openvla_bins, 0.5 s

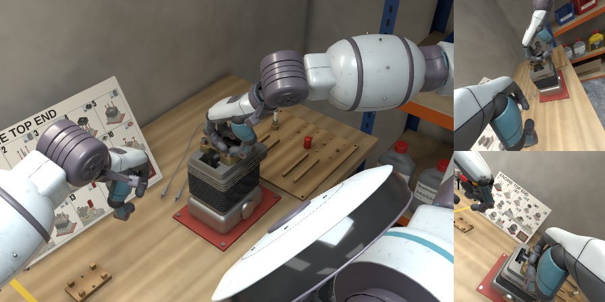R 6 3 1142, 2 76 65, -79 -39 48, 0, tips 23 45 133, 27 72 136, 8 56 79. L -184 104 1026, 1 76 65, -27 62 -73, 12, tips 24 -35 134, 26 -81 136, 9 -54 93. Base. Camera 1786, -1 -76 -65

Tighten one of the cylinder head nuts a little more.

128 128 128 128 136 135 1 129 133 125 129 123 125 128 128 128 128 128 128 128 128 128 26 128 128 128 128 128 128 128 128 128 128 128 128
